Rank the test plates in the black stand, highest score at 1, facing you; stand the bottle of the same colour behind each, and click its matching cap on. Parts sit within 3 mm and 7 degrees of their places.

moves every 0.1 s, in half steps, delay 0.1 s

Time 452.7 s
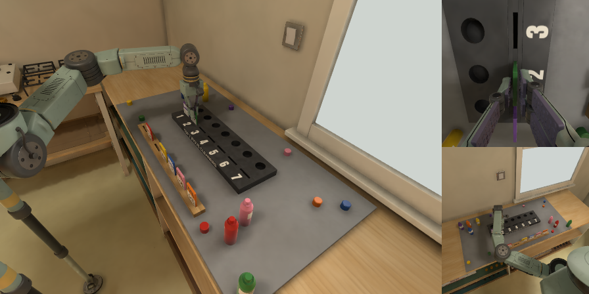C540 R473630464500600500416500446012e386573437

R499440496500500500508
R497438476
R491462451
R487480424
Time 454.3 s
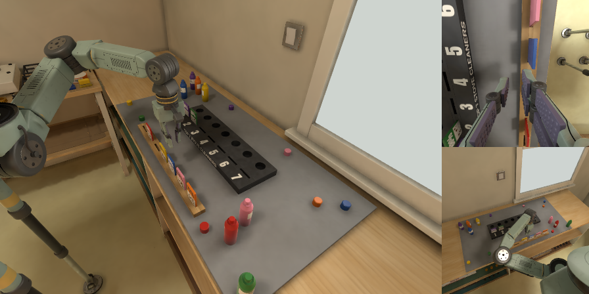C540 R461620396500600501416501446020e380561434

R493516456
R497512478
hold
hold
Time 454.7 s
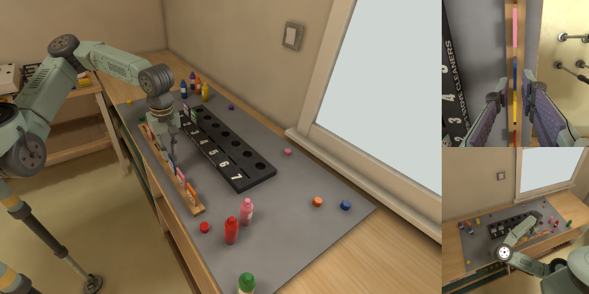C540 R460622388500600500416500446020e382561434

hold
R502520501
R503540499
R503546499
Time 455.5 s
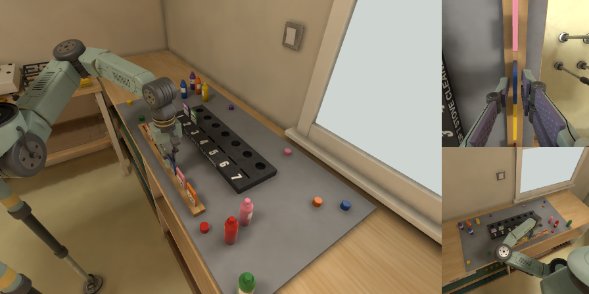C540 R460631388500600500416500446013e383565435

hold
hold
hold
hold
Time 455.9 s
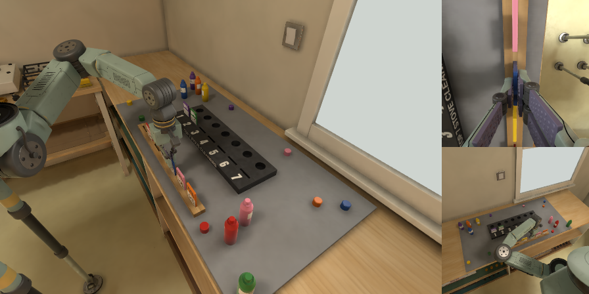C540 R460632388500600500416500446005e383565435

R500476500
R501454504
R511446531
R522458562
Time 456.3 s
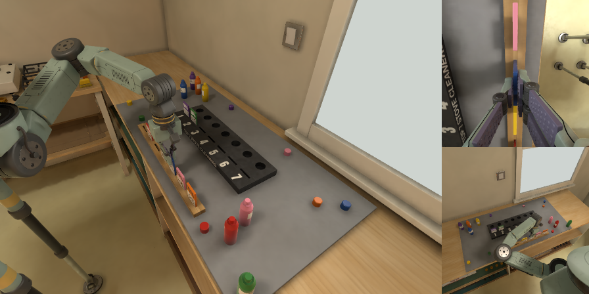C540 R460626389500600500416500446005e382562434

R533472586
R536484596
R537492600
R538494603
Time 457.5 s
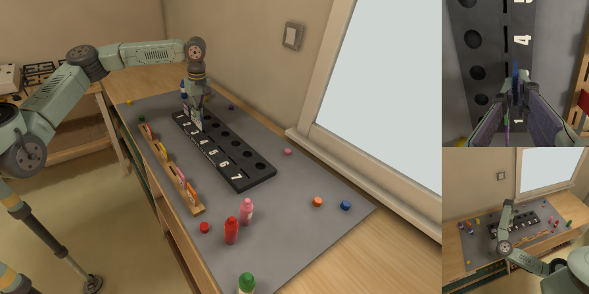C540 R482619446500600499416499446005e394570435

R504520508
hold
hold
hold
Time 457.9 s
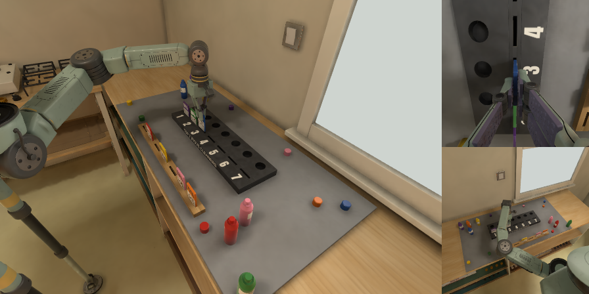C540 R483623448500600500416500446005e394571435

R500500500
hold
R501504498
R503508499
R503512499
R502514501
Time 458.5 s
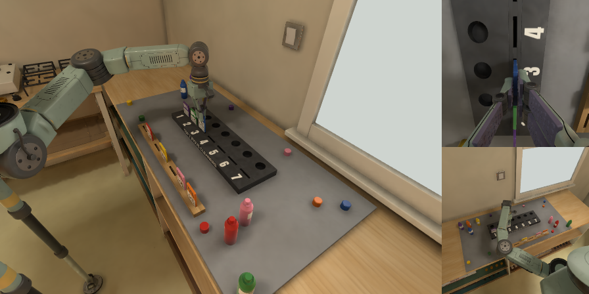C540 R483624448500600500416500446005e394572435

R500518500
R500522500
R498520499
R500516500
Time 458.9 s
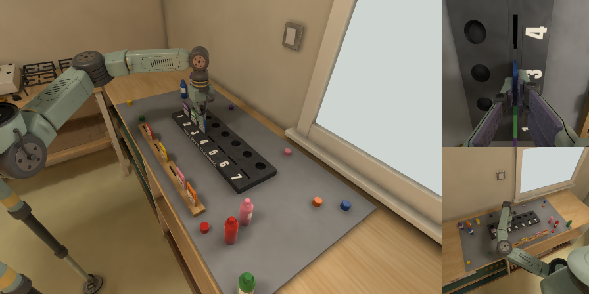C540 R483628448500600500416500446005e394574436

R500508500
R500504500
hold
hold
R500502500500500500510
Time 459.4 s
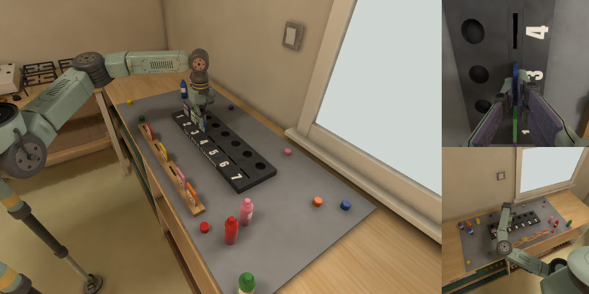C540 R483629448500600500416500446005e394574436

R500502500500500500506
hold
hold
hold
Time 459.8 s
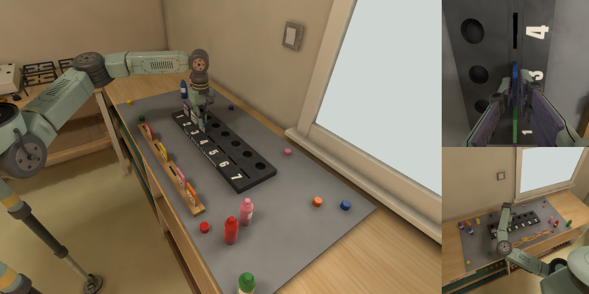C540 R483630448500600500416500446012e393574436

hold
hold
hold
hold
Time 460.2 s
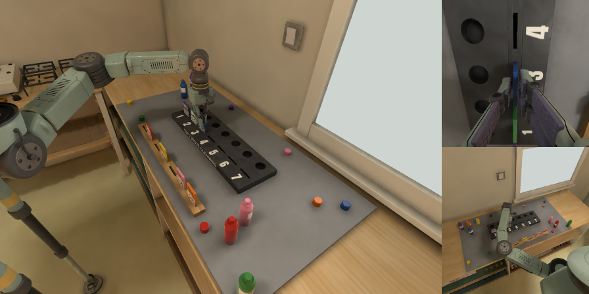C540 R483630448500600500416500446012e393574436

hold
hold
hold
hold
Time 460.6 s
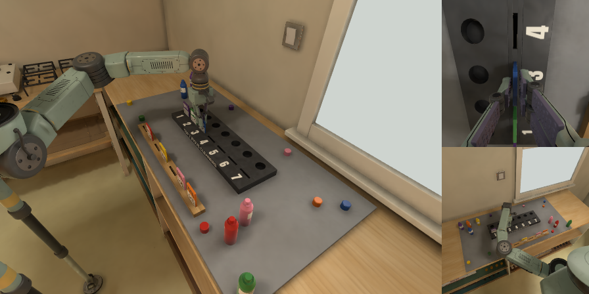C540 R483630448500600500416500446012e393574436

R500468500
R499440496500500500508
R500438475
R498458447
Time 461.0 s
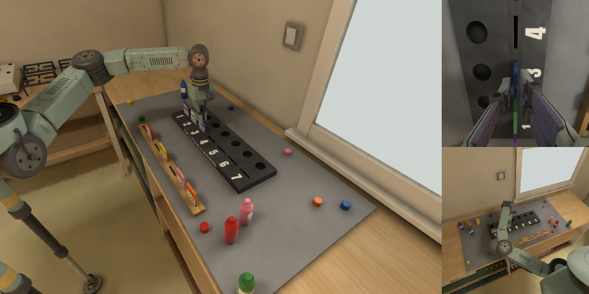C540 R483622447500600500416500446014e394570435

R497480417
R498492396
R499498386
R499500386
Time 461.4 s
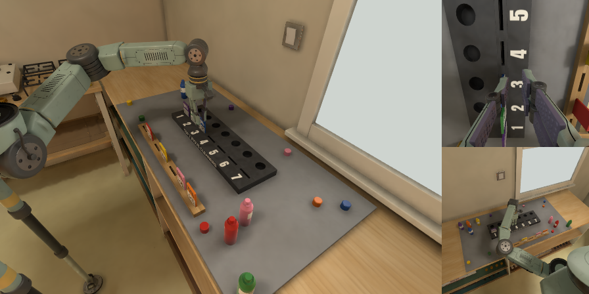C540 R483618429500600501416501446020e393566434

R497502386
R497502386
R496502387
R498502388
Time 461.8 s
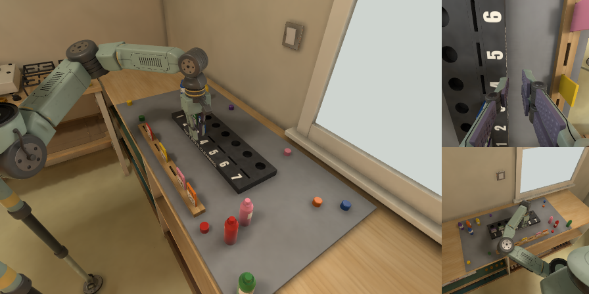C540 R482618405500600501416501446020e397563432

R498502388
R497502386e547502486
R496502387e555518486
R499504386e559510479
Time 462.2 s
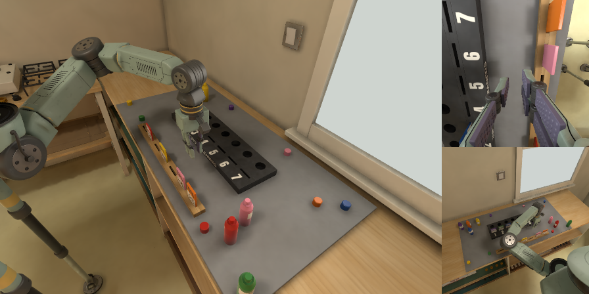C540 R481619381500600501416501446020e406563429

R498506396e557498472
R497508406
R498512428
R499516451
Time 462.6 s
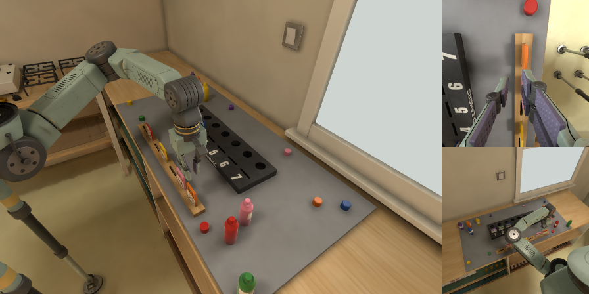C540 R481620363500600501416500446020e415562424

R499512477
hold
hold
hold
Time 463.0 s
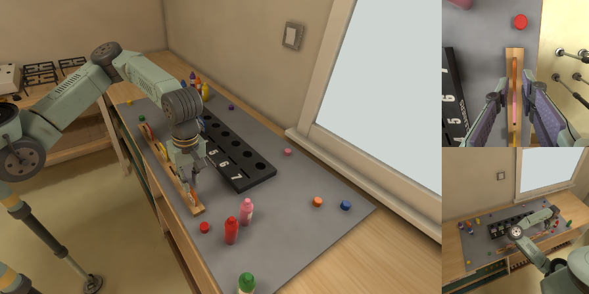C540 R481622356500600500416500446020e419562422

R502522501
R504542501
R503546499
R500536500500500500480
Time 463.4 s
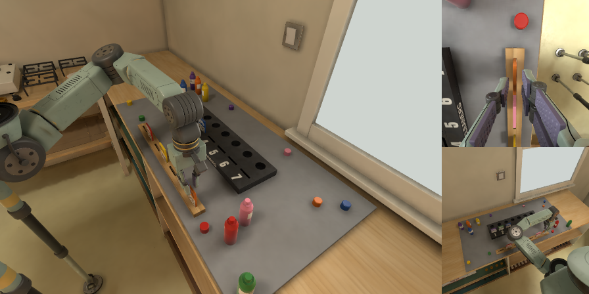C540 R481628356500600500416500446020e420565423

R500522500
hold
R500502500
hold
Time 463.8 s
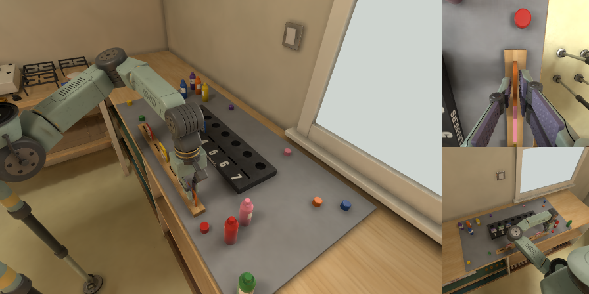C540 R481632356500600500416500446006e420567423

R500500500
hold
hold
hold
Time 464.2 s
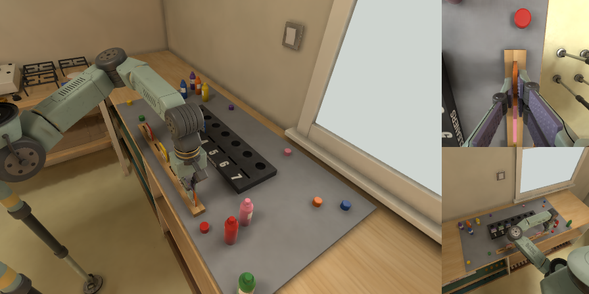C540 R481632356500600500416500446005e420567423

R500476500
R500452506
R506446533
R511456564
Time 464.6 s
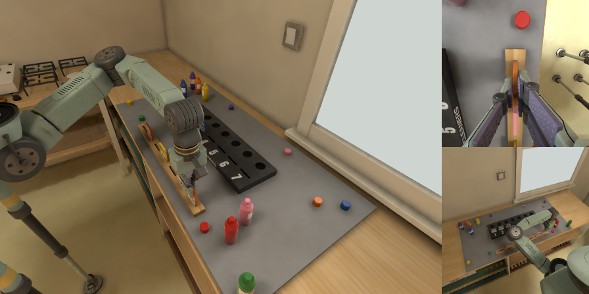C540 R481627357500600500416500446005e419565423

R514474593
R517486604
R518494609
R518496607
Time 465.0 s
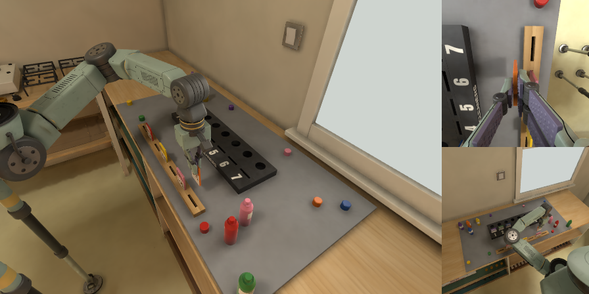C540 R484620376500600499416500446005e409565428

R517496611
R516494606
R518494609
R518496609
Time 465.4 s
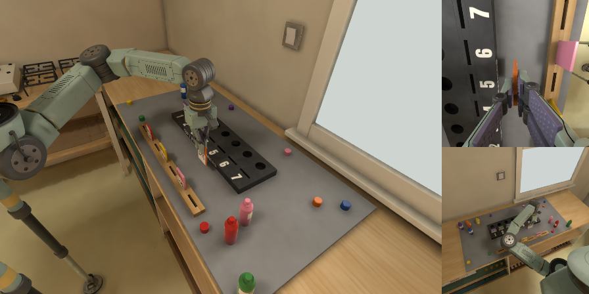C540 R488619399500600499416500446005e403568431

R517496611
R516496606
R517500598
R515508585
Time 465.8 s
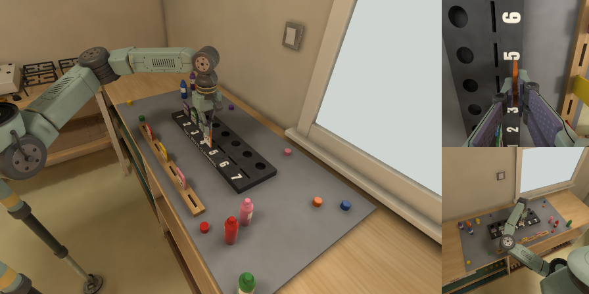C540 R491618422500600499416499446005e403570432

R511520558
R506528527
R502522507
hold
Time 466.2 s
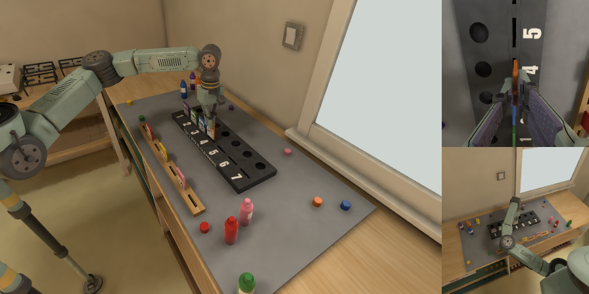C540 R493623432500600500416500446005e403572433

hold
hold
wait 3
R501500498
hold
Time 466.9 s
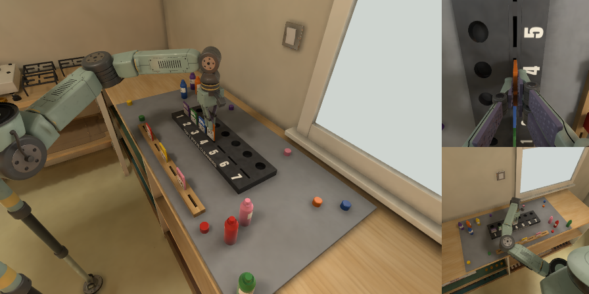C540 R493623432500600500416500446005e403572433

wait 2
R502502501
R502508501
R502512501
R500514500
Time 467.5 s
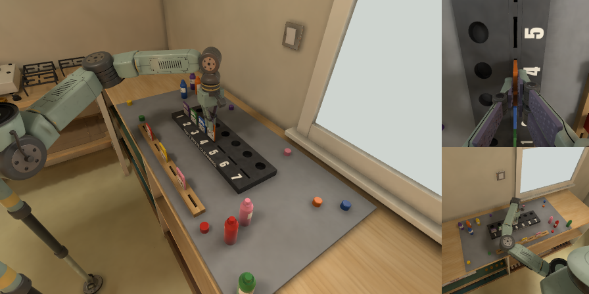C540 R493624432500600500416500446005e404573433

R500518500
R500522500
R500522500
R500516500
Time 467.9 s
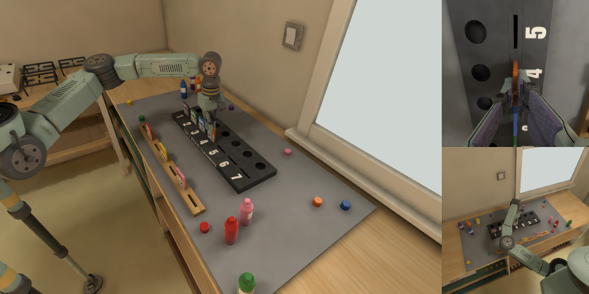C540 R493628432500600500416500446005e403575433

R500508500
hold
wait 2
R500502500500500500510
R500502500500500500506
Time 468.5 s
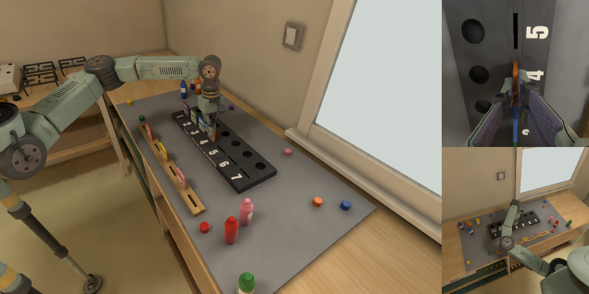C540 R493630432500600500416500446005e403576434

hold
hold
hold
hold
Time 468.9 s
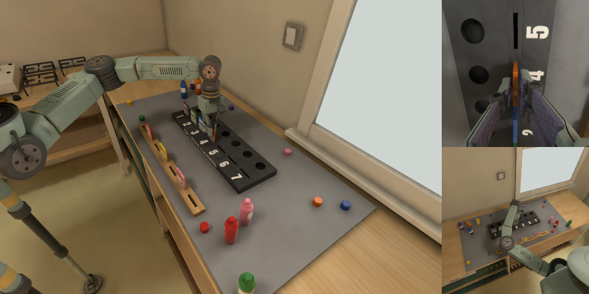C540 R493630432500600500416500446012e403576434

R500468500
R496440501500500500508
R479438501
R453462504
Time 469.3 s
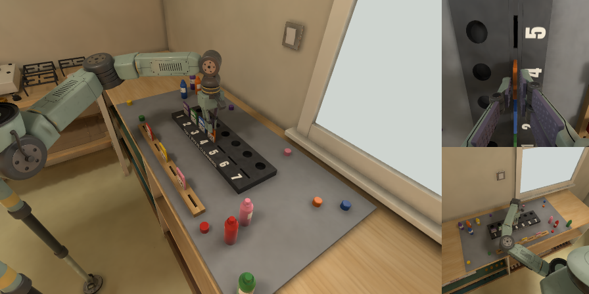C540 R493622432500600500416500446015e402571433

R425480505
R401490506
R393498507
R392502509
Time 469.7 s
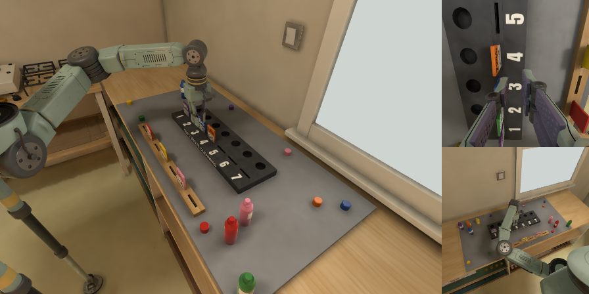C540 R476618433501600501416501446020e383569437

R393504507
R393504507
R391504507
R393504507
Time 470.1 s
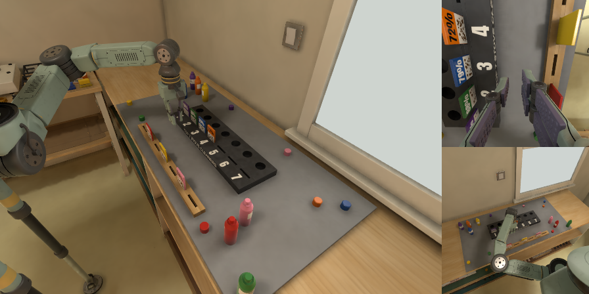C540 R454619435501600501416501446020e361570436

R399506507
R410510507
R434514504
R455516502
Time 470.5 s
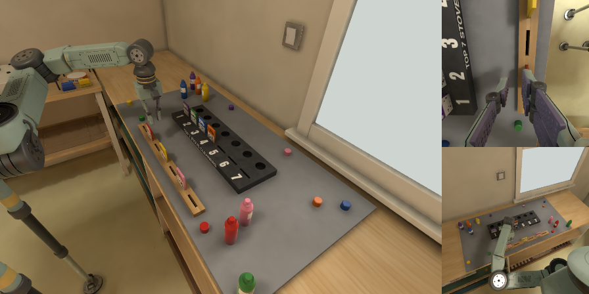C540 R434620436501600500416501446020e343573432

R477512501
hold
hold
hold
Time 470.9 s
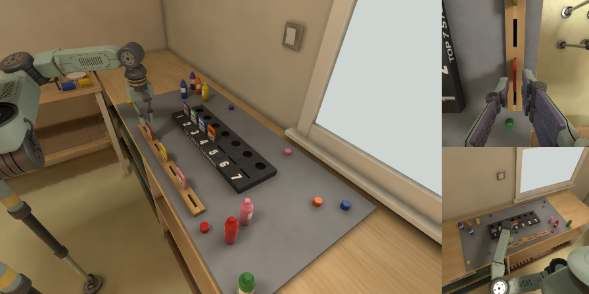C540 R429622436500600500416500446020e340574431

R502500501500498500500
R499512502
R499532502500500500500
R500544500
